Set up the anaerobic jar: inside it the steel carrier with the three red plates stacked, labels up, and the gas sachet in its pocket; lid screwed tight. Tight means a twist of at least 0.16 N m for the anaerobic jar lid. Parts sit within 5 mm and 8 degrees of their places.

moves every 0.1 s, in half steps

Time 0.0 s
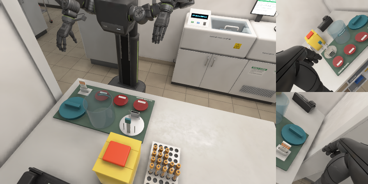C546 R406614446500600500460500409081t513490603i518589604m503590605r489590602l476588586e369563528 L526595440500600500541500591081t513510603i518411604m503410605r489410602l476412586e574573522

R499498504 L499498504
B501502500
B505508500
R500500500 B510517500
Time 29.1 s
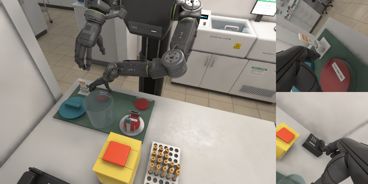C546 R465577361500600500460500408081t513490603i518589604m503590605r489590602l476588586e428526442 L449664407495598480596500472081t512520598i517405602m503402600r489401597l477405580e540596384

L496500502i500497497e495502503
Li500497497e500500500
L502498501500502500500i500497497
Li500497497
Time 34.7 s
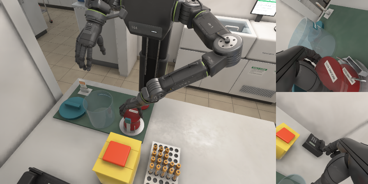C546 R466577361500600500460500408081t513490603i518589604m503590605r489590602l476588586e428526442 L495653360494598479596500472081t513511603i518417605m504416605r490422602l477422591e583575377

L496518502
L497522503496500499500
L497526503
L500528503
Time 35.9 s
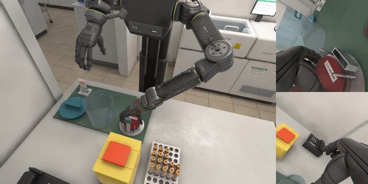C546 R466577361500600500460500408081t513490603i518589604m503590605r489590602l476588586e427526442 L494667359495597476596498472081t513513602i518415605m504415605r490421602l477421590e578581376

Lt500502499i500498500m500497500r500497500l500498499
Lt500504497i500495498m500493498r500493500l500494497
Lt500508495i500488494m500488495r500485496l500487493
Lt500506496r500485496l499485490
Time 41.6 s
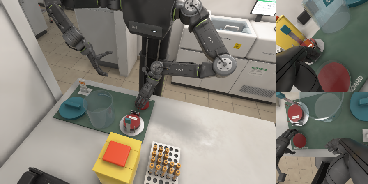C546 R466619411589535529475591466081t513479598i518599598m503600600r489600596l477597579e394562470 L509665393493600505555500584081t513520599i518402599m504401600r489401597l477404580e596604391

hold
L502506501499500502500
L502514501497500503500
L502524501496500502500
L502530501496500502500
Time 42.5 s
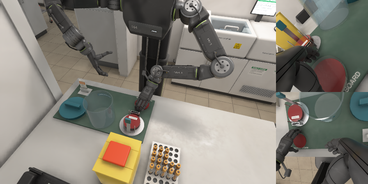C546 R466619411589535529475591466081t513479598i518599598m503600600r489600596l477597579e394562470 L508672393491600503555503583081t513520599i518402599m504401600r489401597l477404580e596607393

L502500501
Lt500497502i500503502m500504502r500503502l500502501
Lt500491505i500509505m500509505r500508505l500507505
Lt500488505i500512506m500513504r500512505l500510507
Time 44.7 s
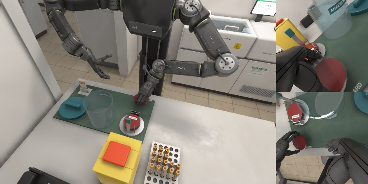C546 R467623410594523525485595472081t513479598i518599598m503600600r489600596l477597579e394567470 L506661393482598506553504585081t513509604i518411604m503413605r489416603l477418588e599603392

R506532492510514478500 L472454509514494540500
R506532492510514478500 L472464509515494543500t498482504i499509503r500501500
R506532492510514478500 L471470510515494543500
R506532492510514478500 L472472509515494543500
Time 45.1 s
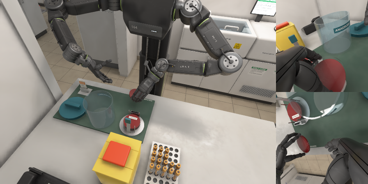C546 R468629408598507518496598480081t513479598i518599598m503600600r489600596l477597579e395574469 L500654395458590513548510587081t512510603i518411604m503413605r489416603l477418588e603603394

R506532492510514478500 L471474510515494543500
R506532492510514478500 L471476510516494544500
R506534492510514478500 L471476510516494544500t501481504m501507501r501502500e509520520
R506532492510514478500 L471476510516494544500
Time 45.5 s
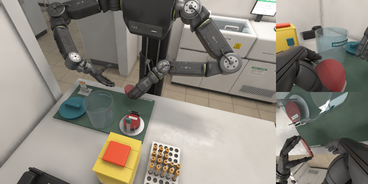C546 R469634406599493510509599486081t513479598i518599598m503600600r489600596l477597579e396581469 L494649397436574519542513590081t512510603i518411604m503413605r489416602l477418588e606606398

R506532492510514478500 L470474509515494543500
R508532493512514476500e513558506 L470476512516494541500
R508532493510514478500e517564511 L470476512515494543500
R507530495510512478500e518564512 L469476513516494544500
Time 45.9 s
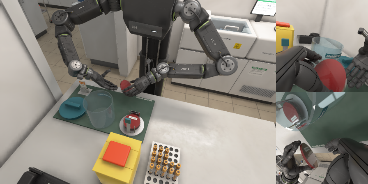C546 R470639404598478501522597492081t513479598i518599598m503600600r489600596l477597579e398590469 L488644398419553523536515592081t512510603i518411604m503413605r490416602l477418588e606612404

R505524497507510482500e517550508 L468476511516494544500
R505518497506508487500e512536507 L470478512516494541500
L474480510512494536500e483564569
R502504501 L480484509510496529500t502481504r500502500e484560571
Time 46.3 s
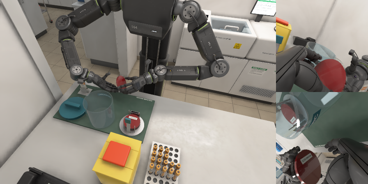C546 R470642403596471496529596494081t513479598i518599598m503600600r489600596l477597579e400598471 L483640400409533524530514594081t512510603i518411604m503413605r490416602l477418588e604622414

L488490506506496518500e487540554
L495494503502498510500e493520528
hold
Lt499482503i498509502r500503501
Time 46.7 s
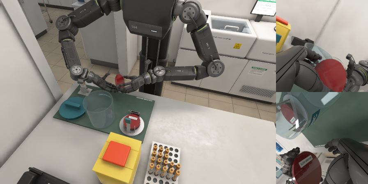C546 R470642403596471496529596494081t513479598i518599598m503600600r489600596l477597579e400598471 L481638400406524524528514595081t514510604i518411604m503413605r489416602l477418588e602627420

hold
R502498501
R504494501504498498500 L499496504499500502500
R507488503508496493500e507510495 L498492506497502503500
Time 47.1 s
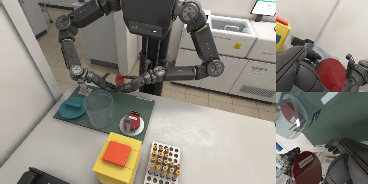C546 R470642403595471496529595495081t513479598i518599598m503600600r489600596l477597579e400598470 L481638400406524524528514595081t513509604i517411604m503413605r489417603l477418588e602627421

R512482504514492488500e511518493 L495486509495502503500
R515480504518490487500e513522490 L494484511493504505500
R515480504518490487500e513520490 L493484512493504505500
R513482503514492488500e512516489 L492486509
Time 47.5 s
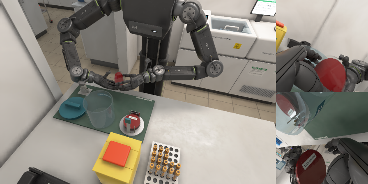C546 R473638403593463498537593507081t513479598i518599598m503600600r489600596l477597579e402601469 L479636402406522525529518594081t513509604i517411604m503413605r489417603l477418588e602628421

R517484501509494492500e510512490 Lt498482504i500509503r501502500
R521488499e508506491 L499494504499500502500
R520490498
R517492498
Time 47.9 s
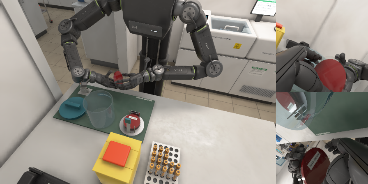C546 R476636403592461499539591511081t513479598i518599598m503600600r489600596l477597579e403602468 L479635403406522525529519594081t512510603i518411604m503413605r490416602l477418588e601628421

L502500501
hold
hold
Rt500503502i500498502m500497502r500498502l500497502
Rt500508505i500492505m500491505r500492505l500492506
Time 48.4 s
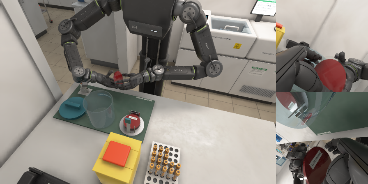C546 R476636403592461499539591511081t513480598i518599598m503599600r489599597l477596580e404602468 L479635402406522525529519594081t512510603i518411604m503413605r490416602l477418588e601629422

Rt500511506i500488507m500487506r500488505l500490507 Lt501482503
Ri500487505m500488503r500487504l500491506
Rt500507502i500495502m500495501r500496502l500497502
Rt500501500i500502499m500502500r500497501l500499501
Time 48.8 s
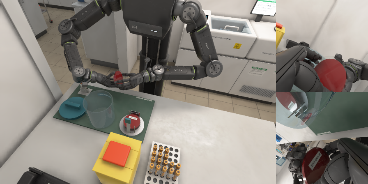C546 R476636403592461499539591511081t513490603i518589604m503588605r489587602l477586587e404602468 L479635402406522525529519594081t513509604i518411604m504413605r490416602l477418588e601629422

Rt500506502i500499500m500498501r500498500l500498501
Rt500511503i500494502m500494501
Rt500518504i500491503m500493501
Lt499484503i498508502r500503500
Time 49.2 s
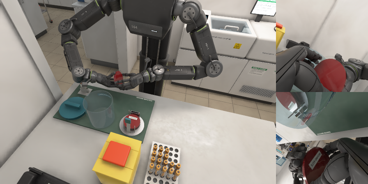C546 R476636403592461499539591511081t512492604i518589604m503589605r490585602l477584588e404602468 L479635402406522525529519594081t513509603i518411604m503413605r490417602l477418588e601629422

Rt501518503i500490503m500492500r500498500
hold
Li499506502m501506500
Rr500498500 Lt500484503m501505500
Lt500488503i499504501m501504500l500501501
Lt500497501i500502500m500502500r500501500l500500501
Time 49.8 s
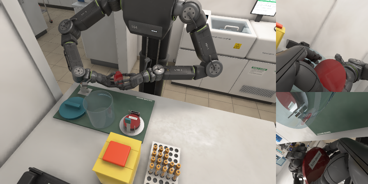C546 R476636403592461499539591511081t512493604i518589604m503588605r489584602l477584588e404602468 L479635402406522525529519594081t513510603i518411604m503414605r489417602l477418588e601629422

Ri499490503m501492501r500497500 Lt500501500i500501500m500500501r500499500l500499500
Lt500501500i500499500m500499501l500497498
Lt500501500i500498499m500498500r500498500
Rr501500500 Lt500501499i500497498m500497499r500497500l500496498
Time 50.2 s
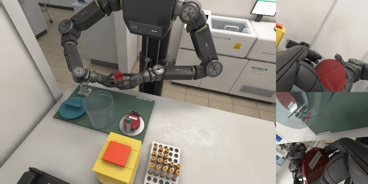C546 R476636403592461499539591511081t512493604i518589604m503588605r489582602l477584588e404602468 L479635402406522525529519594081t513513602i518410604m503412606r489415602l477417588e601629422

Lt500504498i500492496m500494497r500493499l499491494
Lt500509495i500488492m500490494r500487496l499487491
Lt500507496i499487491r500489495
Rt500518503i499489503m500492500r500497501l500498501 Lt500503498i500495496r500493496
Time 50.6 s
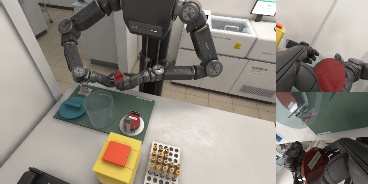C546 R476636403592461499539591511081t513493604i518589604m503587605r490583602l477583588e404602468 L479635402406522525529519594081t513520598i518398597m503402600r489403598l477406581e601629422

L504498501i500501501
L513494497i500504503
L525490494
L539482490498502499500
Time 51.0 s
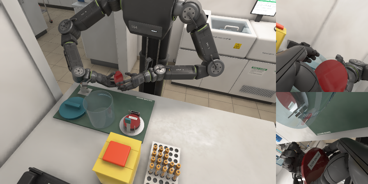C546 R476636403592461499539591511081t513491604i517588605m503586605r490581603l477582589e404602468 L481634402406522525529519594081t513520598i518401599m503401600r489401597l477405580e603627422

R502498501499500502500 L551478485498502496500
R506496499491498505500 L555476473494502488500
R511494499480496509500t499520503i500491502r500499500 L553476463490504477500
R514492498469494516500 L548478456487506469500
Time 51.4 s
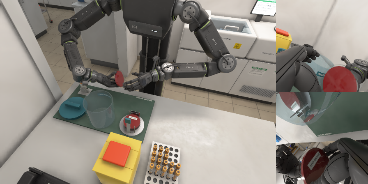C546 R477636402593464503536593504081t512491604i517588605m503586605r490581603l477582589e403602467 L491630397409532526533520592081t513520598i518402599m503401600r489401597l477405580e611617416

R517492498464494520500 L545482451485508465500
R517490498460494521500 L544484448485508462500
R518488499460494521500 L543484447483506461500
R518488499460492521500 L544482448483506461500
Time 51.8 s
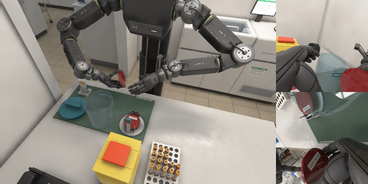C546 R480635402596477512525596485081t512491604i518587605m503586605r490581602l477582589e402599467 L498629388418551525540520589081t513520598i518402599m503401600r489401597l477405580e616598403

R518488499460492521500 L543482450483506461500
R518490497460492521500 L541482449483508461500
R518490497461492520500e495480491 L541484449483508461500
R518490497461490520500 L540484450483508461500
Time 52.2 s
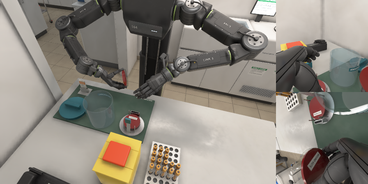C546 R484634401597495522513591460081t512491604i518587605m503586605r490581602l477582589e402597466 L507626378436574522549518585081t513520598i518402599m503401600r489401597l477405580e619582398

R518490497461490520500t502521503i499492502 L539484452483506461500
R517492495460488521500 L539484452484506459500
R517492495460488521500 L539484452484508459500
R518492494461486520500 L537484450484508459500
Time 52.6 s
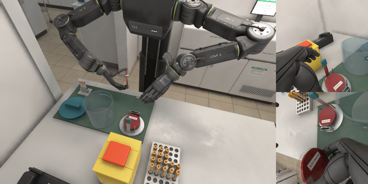C546 R487633401595514528506579440081t513492604i517587605m503586605r490581602l477582589e401594464 L515624368457589516557513581081t513520598i518402599m503401600r489401597l477405580e619573397

R518494494461486520500t500520503i499493502m501494501 L537484450483508461500
R518496491462486518500 L538486453483508461500
R518496491462484518500 L539486452483508461500
R518496491462482518500 L538486453483508461500
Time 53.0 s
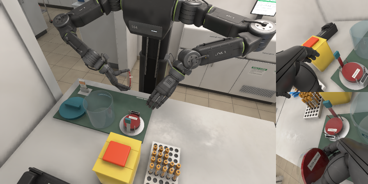C546 R490633399589532532505564423081t512492604i517587605m503586605r490581602l477582589e402592462 L522623359480598508563507578081t513520598i518402599m503401600r489401597l477405580e618569396

R515496491462482518500e506490479 L536486455485506462500
R514498488462480518500t501521503r500498500e506488477 L530490463487504469500e485480483
R514500488464480520500 L523492472489504476500
R514500486464478520500 L513494484
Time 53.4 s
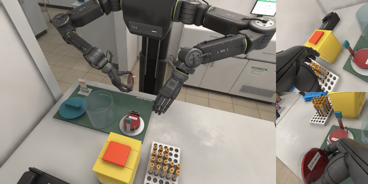C546 R492634396581549533508545411081t512492604i517587605m503586605r490580602l477582589e403590458 L528621352498600501566501575081t513520598i518402599m503401600r489401597l477405580e616566394

R513502484467476519500
R512504482467474519500
R512506482469474519500
R511506480469472519500
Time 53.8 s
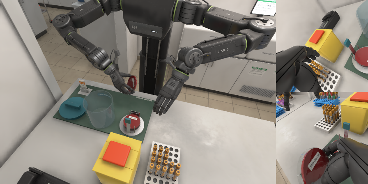C546 R494635393569565533519528406081t512492604i517587605m503586605r490580602l477582589e405590453 L528621351500600500566500575081t513520598i518402599m503401600r489401597l477405580e615566393

R509508479471470520500
R509508479471470520500
R509508479471470520500
R509508479472470519500
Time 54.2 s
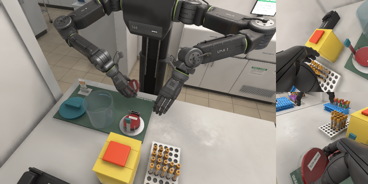C546 R495637388554578532534515407081t512493604i517588605m503586606r490580602l477582589e409589448 L528621351499600500566500575081t513520598i518402599m503401600r489401597l477405580e615566393

R509508479472470519500
R509510479472470519500
R509510479471470520500t500519503i500493502m501492500e520488472
R509510479471468520500
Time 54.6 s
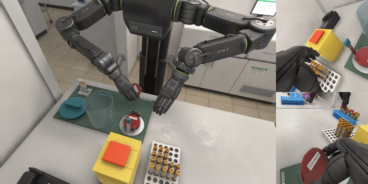C546 R496639384538589527550504414081t512493604i517588605m503586605r490579602l477582589e413589443 L528621351499600500566500575081t513520598i518402599m503401600r489401597l477405580e615566393

R508508478471468520500
R508510478472470519500
R508510478472470519500
R508512478472470519500
